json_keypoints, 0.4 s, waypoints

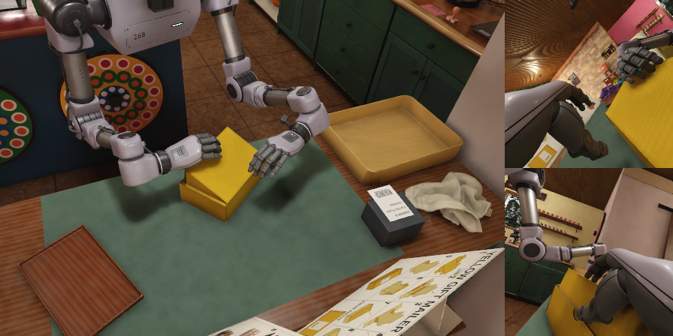R 348 -35 113, -9 76 -65, 32 64 70, 51, tips 11 15 124, 23 80 125, 5 80 125, -14 80 122, -35 80 110. L 515 37 120, 9 -65 -76, -10 75 -65, 73, tips 19 -4 125, 25 -92 126, 5 -92 125, -15 -92 122, -37 -91 108. Base. Camera 1038 -478 888, -51 47 -72, 63 77 5
{"right": {"points": [359.3, -126.1, 190.7, 336.8, -58.0, 88.3, 359.3, -12.9, 137.6], "thumb": [11.2, 14.5, 124.3], "index": [23.5, 80.0, 125.4], "middle": [5.0, 80.1, 124.9], "ring": [-13.7, 80.0, 121.6], "little": [-35.0, 80.1, 109.6]}, "left": {"points": [504.5, 115.3, 210.9, 510.5, 72.3, 89.8, 519.9, 2.7, 150.6], "thumb": [18.7, -4.4, 124.6], "index": [24.7, -92.4, 125.5], "middle": [5.0, -92.2, 125.2], "ring": [-14.8, -92.2, 121.6], "little": [-37.4, -91.4, 108.2]}, "base": [0.0, 0.0, 0.000]}

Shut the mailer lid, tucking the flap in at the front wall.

{"right": {"points": [347.9, -126.1, 160.7, 329.9, -58.6, 57.2, 354.4, -14.8, 104.6], "thumb": [14.3, 14.6, 124.3], "index": [23.5, 77.8, 125.4], "middle": [5.0, 79.5, 124.8], "ring": [-14.2, 79.8, 121.6], "little": [-34.9, 80.4, 109.7]}, "left": {"points": [500.8, 174.4, 240.0, 512.8, 138.1, 116.6, 536.2, 67.6, 176.6], "thumb": [15.6, -1.7, 124.6], "index": [24.5, -91.5, 125.5], "middle": [5.0, -92.3, 125.2], "ring": [-15.3, -92.1, 121.7], "little": [-37.6, -91.3, 107.9]}, "base": [0.0, -0.1, 0.000]}
